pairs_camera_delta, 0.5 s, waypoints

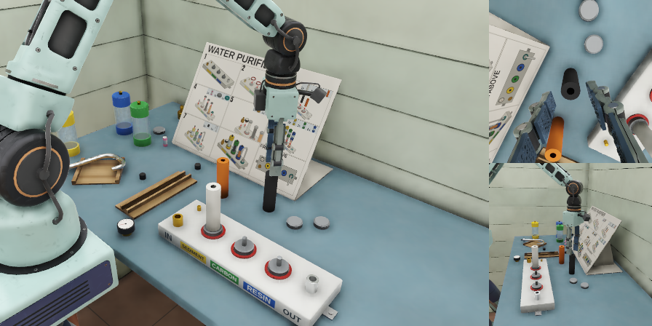R 66 -7 962, -4 85 52, 11 52 -85, 48. Base. Camera 1471, 4 -85 -52

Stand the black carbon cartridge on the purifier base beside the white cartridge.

position x=-2 y=+34 z=+21 rotation rx=+0.1 ry=+0.2 rz=-0.1 | base forward=+0 left=+0 turn_left=+0.0
